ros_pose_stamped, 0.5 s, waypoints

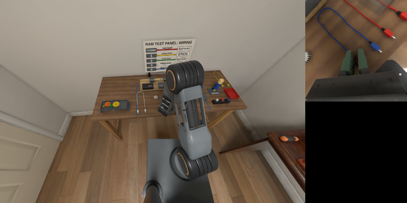R 454 22 31, 59 -37 -72, -53 -85 -1, 13. Base. Camera 12 167 724, 58 0 -82, 1 -100 0
pose: {position: {x: 0.4543, y: 0.0218, z: 0.0310}, orientation: {x: 0.889, y: -0.259, z: 0.364, w: 0.101}}
gripper: {position: 0.0129}
base: {forward: 0.0000, left: 0.0000, turn_left: 0.000}

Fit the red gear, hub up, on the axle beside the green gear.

pose: {position: {x: 0.4536, y: 0.0259, z: 0.0867}, orientation: {x: 0.890, y: -0.255, z: 0.364, w: 0.099}}
gripper: {position: 0.0000}
